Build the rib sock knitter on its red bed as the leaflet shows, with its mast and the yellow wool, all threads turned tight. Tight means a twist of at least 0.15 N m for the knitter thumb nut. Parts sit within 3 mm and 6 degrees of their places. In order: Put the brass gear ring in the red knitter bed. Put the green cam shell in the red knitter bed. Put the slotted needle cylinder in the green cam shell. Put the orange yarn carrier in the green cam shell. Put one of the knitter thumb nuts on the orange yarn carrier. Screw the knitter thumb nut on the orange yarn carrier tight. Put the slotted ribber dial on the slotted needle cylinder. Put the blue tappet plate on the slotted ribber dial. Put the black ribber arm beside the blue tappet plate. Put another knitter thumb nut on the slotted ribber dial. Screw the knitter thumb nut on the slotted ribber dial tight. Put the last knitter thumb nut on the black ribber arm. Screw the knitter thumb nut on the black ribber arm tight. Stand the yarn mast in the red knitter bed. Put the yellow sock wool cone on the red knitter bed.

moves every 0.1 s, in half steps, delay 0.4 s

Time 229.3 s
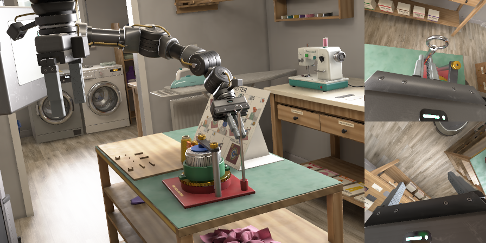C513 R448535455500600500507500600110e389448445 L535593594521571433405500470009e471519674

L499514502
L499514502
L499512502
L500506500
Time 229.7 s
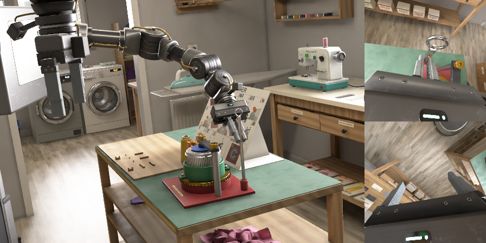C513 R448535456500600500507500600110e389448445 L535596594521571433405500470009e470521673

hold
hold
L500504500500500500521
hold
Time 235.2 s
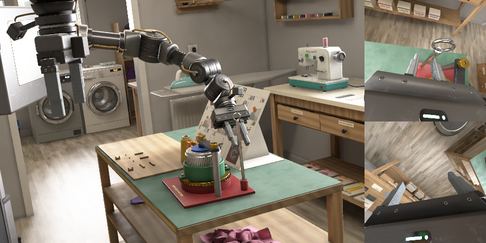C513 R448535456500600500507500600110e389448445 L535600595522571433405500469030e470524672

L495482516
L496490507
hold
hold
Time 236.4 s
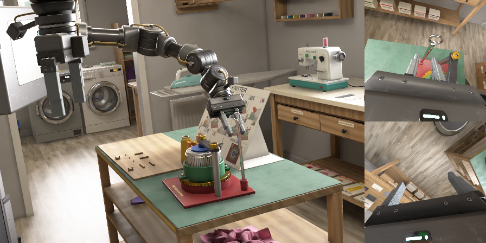C513 R448535456500600500507500600110e389448445 L533593601522571433405500469030e468518681

hold
hold
L498500499498500499470
hold
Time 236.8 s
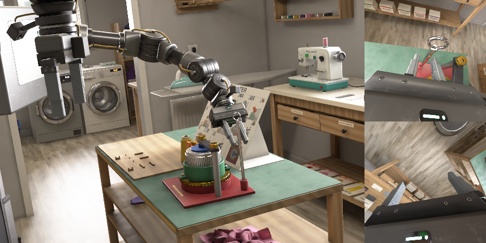C513 R448535455500600500507500600110e389448445 L534599595523569432405502469030e469523676

hold
hold
hold
hold
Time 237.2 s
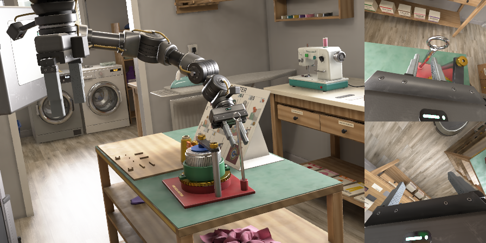C513 R448535456500600500507500600110e389448445 L534599595524569431405502469029e469524675

hold
L503498499503500502500
L507496497504500505500
L507500497504500505500
L504502498
L502502501
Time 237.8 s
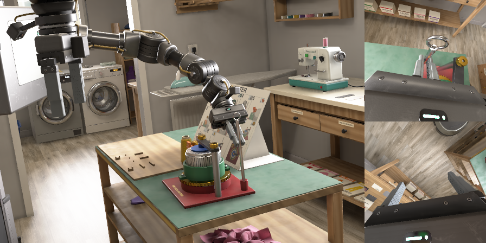C513 R448535456500600500507500600110e389448445 L534599595524569431405502469009e469524675

L502502501500500500500
hold
hold
hold
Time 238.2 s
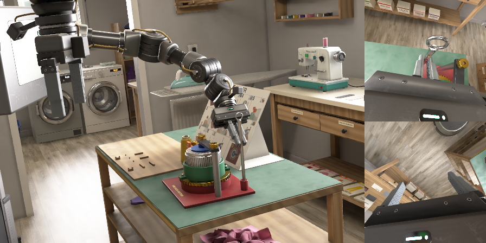C513 R448535455500600500507500600110e389448445 L535599594521571433405500470009e470523672

L500502500500498500509
hold
L499500502500500500500
hold
L500500500500500500509
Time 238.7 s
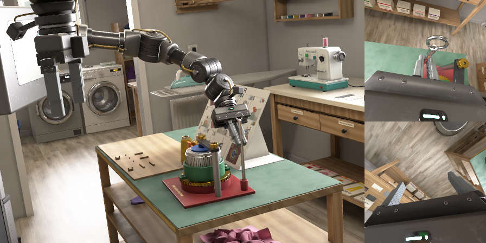C513 R448535456500600500507500600110e389448445 L535599595521571433405500470009e470523672

L500500500500500500510
L500500500500500500504
L500500500500500500497
hold
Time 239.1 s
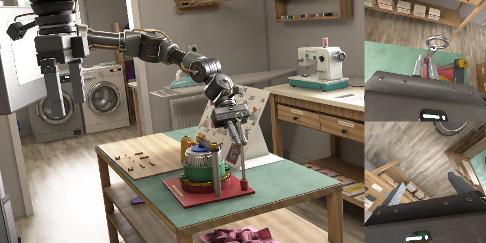C513 R448535456500600500507500600110e389448445 L535599595522571433405500469009e470523672

hold
L500500500500500500497
hold
hold
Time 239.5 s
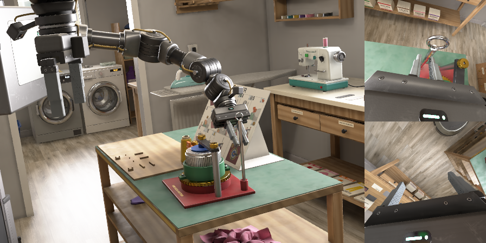C513 R448535456500600500507500600110e389448445 L535599595522571433405500469014e470523672

hold
hold
hold
hold
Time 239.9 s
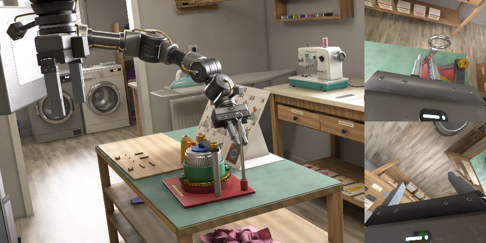C513 R448535456500600500507500600110e389448445 L535599595522571433405500469013e470523672

hold
L500500500500500500516
hold
hold
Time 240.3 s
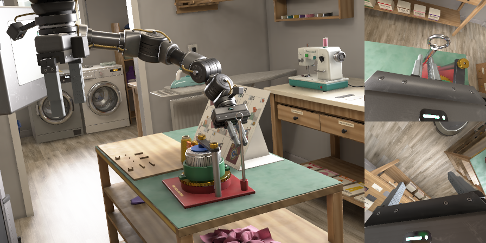C513 R448535456500600500507500600110e389448445 L535599595522571433405500469013e470523672

hold
hold
hold
L497490510
L491474523
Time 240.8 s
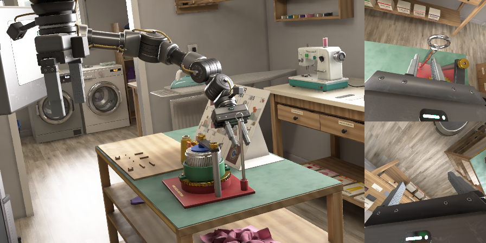C513 R448535456500600500507500600110e389448445 L535599595522571433405500469029e470524672

L489464533
L490466532
L493474524
L495482516
L496492507
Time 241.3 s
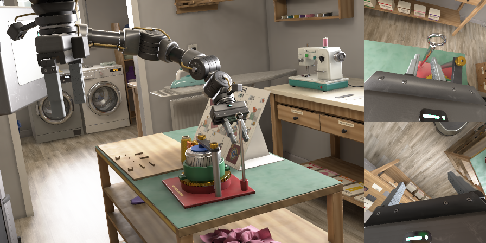C513 R448535455500600500507500600110e389448445 L534596597522571433405500469029e470522675

hold
hold
hold
L477506547513498505505
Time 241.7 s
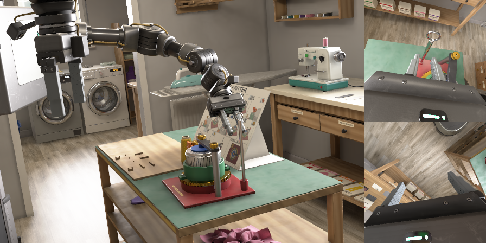C513 R448535456500600500507500600110e389448445 L533591602522571433405500469029e468518681

L452514592525498508510
L439516617531496511500
L436518618532496512513
L437516616532496512500
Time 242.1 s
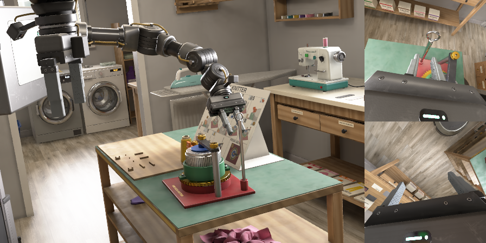C513 R448535455500600500507500600110e389448445 L532591602521571433405500469029e468518682

L437516616534496513504e476456544
L439516617534496513500
L439514617534496513505
L436514618532496512500
